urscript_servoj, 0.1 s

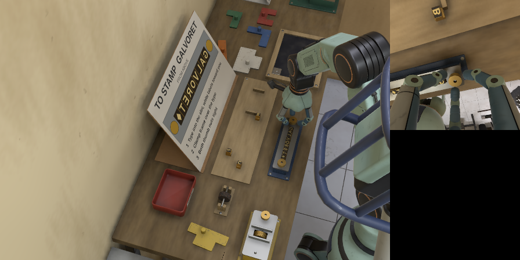R joints 39 17 119 10 36 78, 299 -257 54, -1 0 -100, -57 -82 1, 34, tips 0 -25 147, 22 13 146, -22 13 147. Torso joints 220. Base. Camera 62 769 1422, 29 -50 -81, -88 -48 -2
servoj([0.6735, 0.3039, 2.0853, 0.1727, 0.6355, 1.3648])
rq_move(194)
set_thumb([0.000, -0.025, 0.147])
set_index([0.022, 0.013, 0.146])
set_middle([-0.022, 0.013, 0.147])
set_torso([0.220])
set_base([0.000, 0.000, 0.0000])

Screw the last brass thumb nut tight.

servoj([0.6735, 0.3081, 2.0841, 0.1740, 0.6339, 1.1007])
set_index([0.022, 0.013, 0.147])
set_middle([-0.021, 0.012, 0.147])
